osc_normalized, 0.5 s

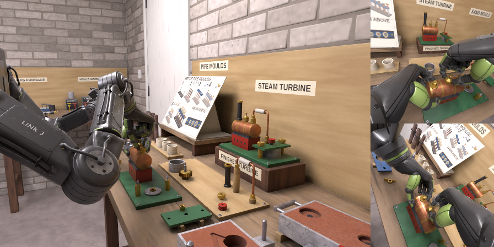R 453 11 975, 2 2 -100, 82 58 2, 2, tips 14 40 122, 14 70 124, 7 45 63, -10 43 56, -22 42 51. L 460 57 940, 1 -69 -72, -100 -2 0, 44, tips 14 -17 124, 21 -74 125, 4 -76 126, -13 -70 121, -27 -71 109. Camera 252 -819 1196, 40 90 -18, 91 -41 -1

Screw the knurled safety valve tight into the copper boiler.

[0.000, 0.000, 0.000, 0.000, 0.000, 0.000, 0.51, 0.005, -0.136, 0.026, 0.003, -0.003, 0.007, -0.006, -0.005, 0.056, 0.003, -0.012, 0.047, -0.001, -0.010, 0.038, 0.000, 0.000, 0.000, 0.000, 0.000, 0.000, 0.40, 0.000, 0.000, 0.000, 0.000, 0.000, 0.000, 0.000, 0.000, 0.000, 0.000, 0.000, 0.000, 0.000, 0.000, 0.000]
